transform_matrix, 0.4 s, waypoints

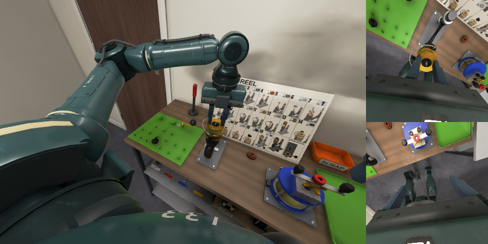R 317 -154 317, 0 0 -100, 0 -100 0, 110. L 420 156 218, 0 0 -100, 40 -92 0, 30. Base. Head 37 40. Camera 97 51 483, 61 46 -64, 60 -80 0
right matrix: 1.000 0.000 0.000 0.317 0.000 -1.000 0.000 -0.154 0.000 0.000 -1.000 0.317; gripper: 0.110
left matrix: 0.918 0.396 0.002 0.420 0.396 -0.918 -0.003 0.156 0.001 0.003 -1.000 0.218; gripper: 0.030
base: 0.000 0.000 0.000
head: 0.646 0.699

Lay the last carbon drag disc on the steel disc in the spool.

left matrix: 0.925 0.380 -0.003 0.421 0.380 -0.925 0.004 0.162 -0.001 -0.005 -1.000 0.233; gripper: 0.038
head: 0.643 0.700
